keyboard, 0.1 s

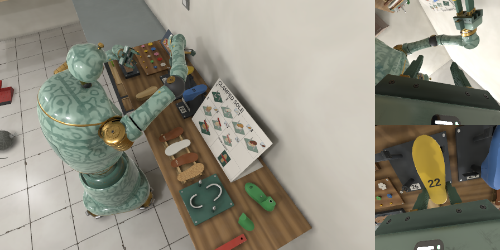R -52 908 983, 0 100 0, 44 0 -90, 42. L -297 845 1026, 63 -29 -72, 41 -66 63, 68. Base. Camera 1059, 0 82 57, 100 0 0

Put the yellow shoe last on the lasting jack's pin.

R> a1 f3 x10
